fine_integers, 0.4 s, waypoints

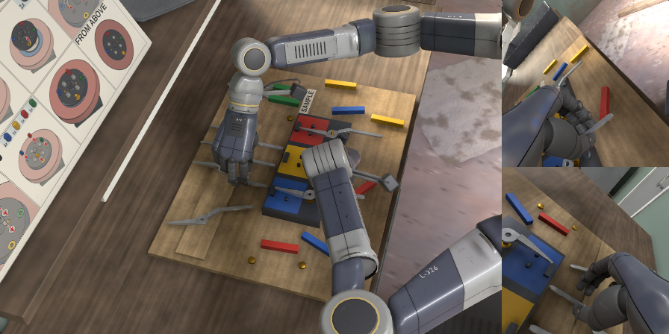R 596 34 54, 0 0 -100, 0 100 0, 18, tips 15 30 124, 24 63 125, 6 63 126, -10 40 66, -22 39 60. L 401 28 62, 6 0 -100, 4 100 0, 2, tips 14 -37 124, 23 -54 125, 4 -53 126, -10 -43 56, -22 -42 51. Base. Camera 267 815 1094, 24 -59 -77, -95 -32 -5
59641,3404,5369,-32,31397,-70,1813,1533,3010,12448,2365,6311,12517,616,6335,12551,-971,4010,6600,-2150,3898,6005,40089,2841,6229,615,30853,44,182,1443,-3672,12397,2339,-5407,12502,439,-5301,12558,-987,-4274,5570,-2180,-4182,5114,0,0,0

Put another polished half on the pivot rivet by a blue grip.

59632,3429,5369,-35,31399,-75,1834,1544,2979,12455,2368,6315,12516,613,6321,12478,-956,4016,6537,-2131,3900,6017,40041,2751,5738,754,30946,51,0,1523,-5408,11724,2173,-4609,12192,512,-4170,11969,-997,-4296,5535,-2109,-4094,5194,-2,9,-2
